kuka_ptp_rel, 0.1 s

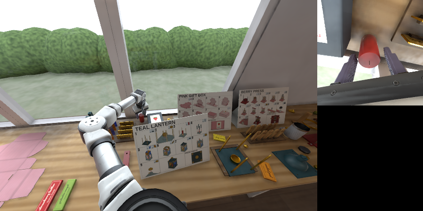R joints -40 90 100 72 95 76 117, 888 56 65, 14 7 -99, -48 88 -1, 56. Torso joints 671. Base. Head -7 39. Camera 255 -10 674, 77 -9 -63, -12 -99 0

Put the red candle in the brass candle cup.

PTP_REL {A1 0.08, A2 -0.06, A3 0.06, A4 -0.13, A5 0.05, A6 -0.05, A7 0.03}
GRIP(15.9)
